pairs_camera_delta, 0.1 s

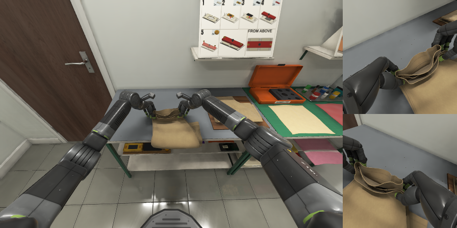R 47 10 762, -35 78 52, -13 -59 80, 1, tips 16 39 124, 22 55 126, 3 55 125, -13 49 122, -28 51 109. L -102 13 759, 36 77 53, -9 59 -80, 2, tips 13 -37 126, 20 -54 126, 4 -55 128, -13 -47 122, -28 -49 110. Base. Head 0 41. Camera 585, 0 -71 -70

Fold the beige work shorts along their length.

R: position x=-2 y=+5 z=+7 rotation rx=+3.9 ry=-0.4 rz=+0.4 grip=-1 thumb thumb_x=+1 thumb_y=+18 thumb_z=-7 index index_x=-1 index_y=-12 index_z=-5 middle middle_x=+1 middle_y=-6 middle_z=-3 ring ring_x=+0 ring_y=+1 ring_z=+0 little little_x=+0 little_y=+1 little_z=+0 | L: position x=-2 y=+4 z=+8 rotation rx=+3.9 ry=+0.0 rz=+0.0 grip=-2 thumb thumb_x=+4 thumb_y=-27 thumb_z=-10 index index_x=-1 index_y=+13 index_z=-5 middle middle_x=+1 middle_y=+10 middle_z=-5 ring ring_x=+0 ring_y=+0 ring_z=+0 little little_x=+0 little_y=-1 little_z=+0 | base forward=+0 left=+0 turn_left=+0.0 | head pan=+0.1 tilt=+0.0
